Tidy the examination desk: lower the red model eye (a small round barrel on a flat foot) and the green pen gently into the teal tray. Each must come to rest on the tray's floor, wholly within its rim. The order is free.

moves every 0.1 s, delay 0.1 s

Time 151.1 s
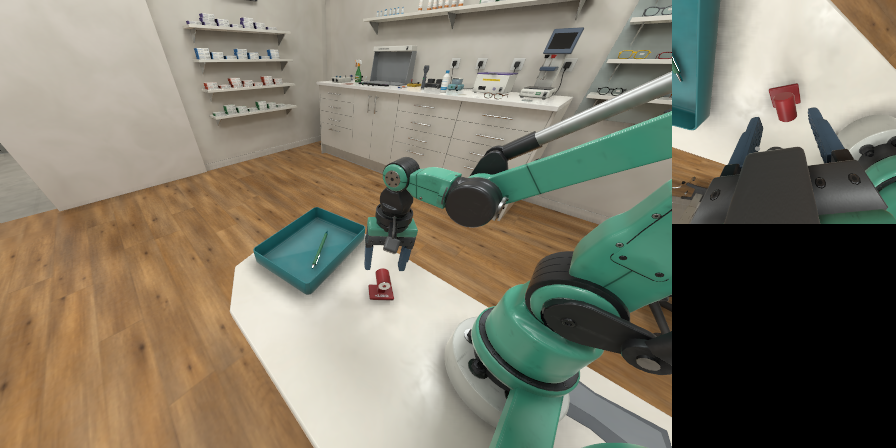C536 R527582329500600500600500496053

hold
hold
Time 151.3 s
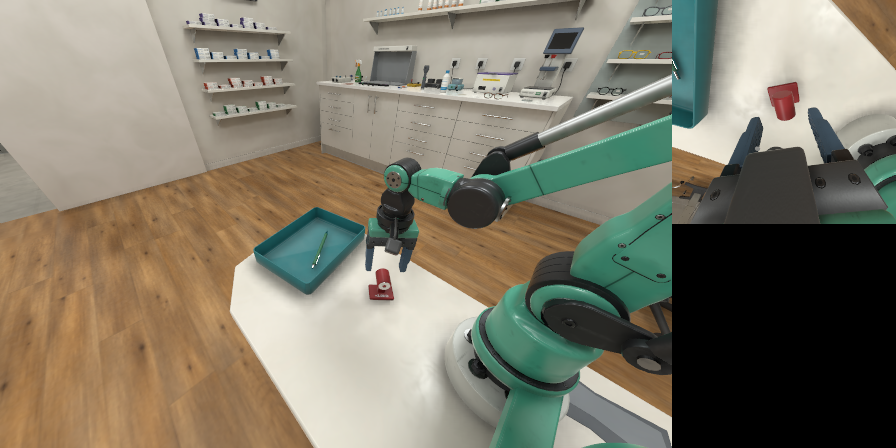C536 R527582329500600500600500497053

R500509500
R500518500
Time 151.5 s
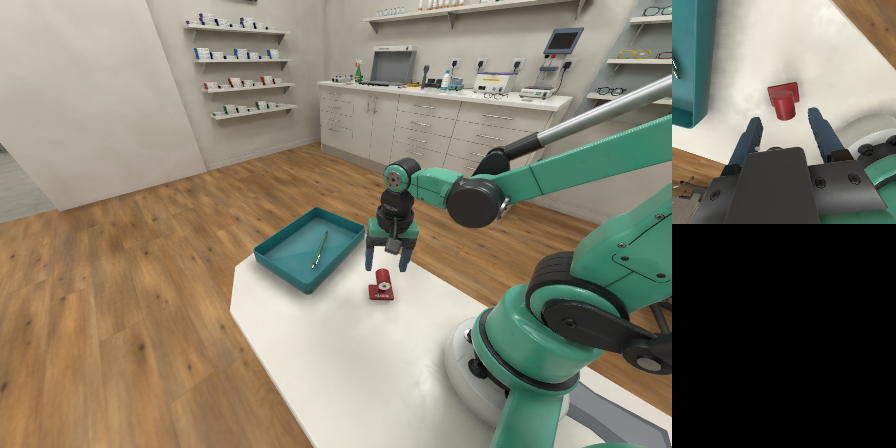C536 R527582329500600500600500497053

R500523500
R500524500
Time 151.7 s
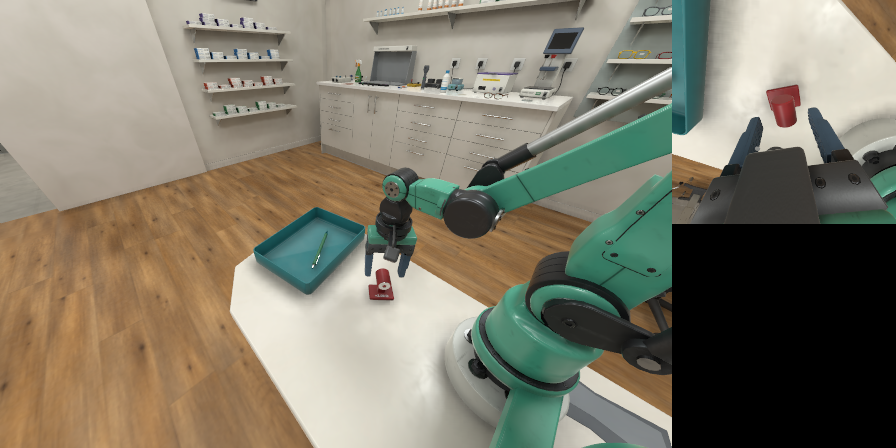C536 R527587329500600500600500497053

R500520500
R501514500500500500460
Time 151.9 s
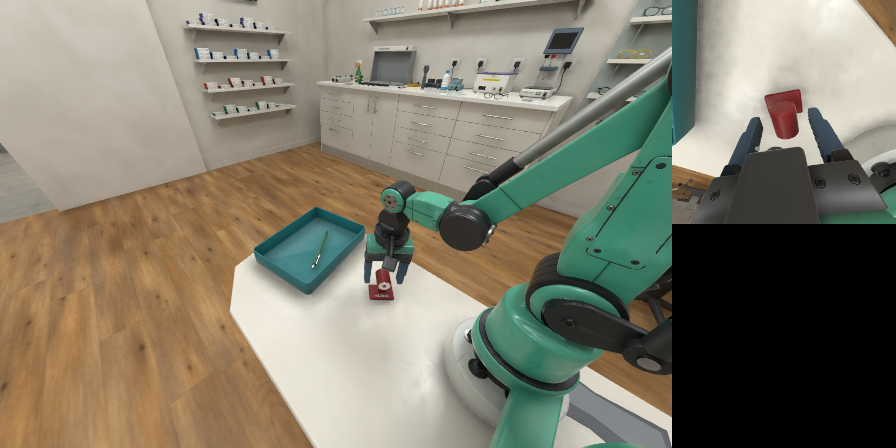C536 R527592329500600500600500497053

R500508500500500500460
R500505500500500500460
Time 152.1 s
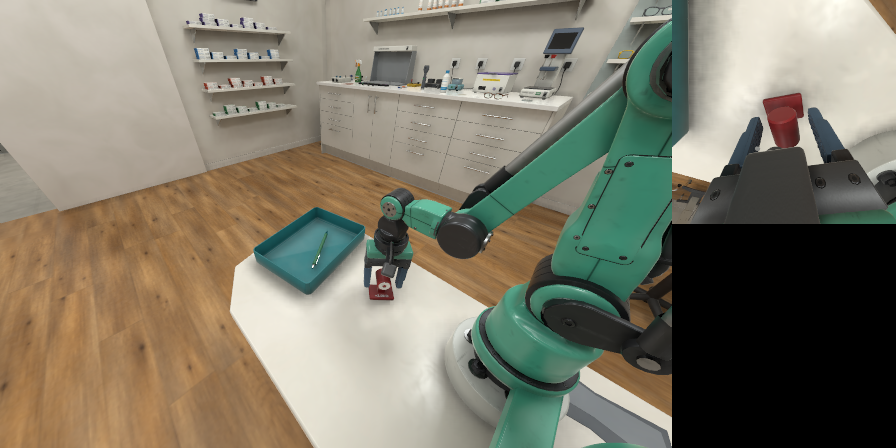C536 R527594329500600500600500497053

R500502500500500500460
R500501500500500500490
